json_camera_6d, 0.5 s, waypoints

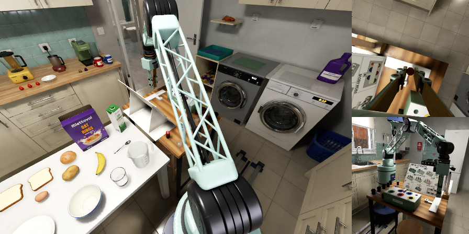R -194 -278 1192, -1 71 70, 58 -57 59, 26. Base. Camera 729, 0 -72 -69
{"arm": {"position": [-0.194, -0.278, 1.192], "rotation": [-0.817, -0.407, 0.409, 0.577, -0.569, 0.585], "gripper": 0.026}, "base": [0.000, 0.000, 0.000]}

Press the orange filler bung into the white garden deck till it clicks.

{"arm": {"position": [-0.068, -0.275, 1.134], "rotation": [-0.816, -0.398, 0.420, 0.578, -0.561, 0.592], "gripper": 0.018}, "base": [0.000, 0.000, 0.000]}
